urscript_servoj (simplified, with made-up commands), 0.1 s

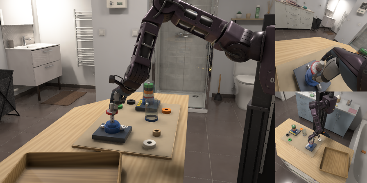R joints -33 127 -20 107 -107 57 -5, 332 -554 942, 26 -21 -94, -63 -78 0, 28, tips 13 10 105, 12 64 105, 5 37 54, -9 35 49, -18 34 44. Torso joints 679. Base. Camera 1010 12 1282, -80 -53 -29, -55 83 0
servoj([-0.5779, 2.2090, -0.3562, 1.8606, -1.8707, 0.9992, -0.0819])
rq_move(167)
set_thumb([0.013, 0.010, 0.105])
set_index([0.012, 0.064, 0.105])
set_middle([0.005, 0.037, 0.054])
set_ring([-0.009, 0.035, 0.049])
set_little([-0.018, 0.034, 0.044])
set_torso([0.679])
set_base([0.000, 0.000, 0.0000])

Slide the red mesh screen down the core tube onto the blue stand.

servoj([-0.6506, 2.1785, -0.3125, 1.8393, -1.9105, 0.9968, -0.0449])
rq_move(213)
set_thumb([0.014, 0.019, 0.104])
set_index([0.013, 0.055, 0.104])
set_middle([0.005, 0.037, 0.055])
set_ring([-0.009, 0.036, 0.049])
set_little([-0.018, 0.034, 0.045])
set_base([0.000, 0.000, 0.0001])
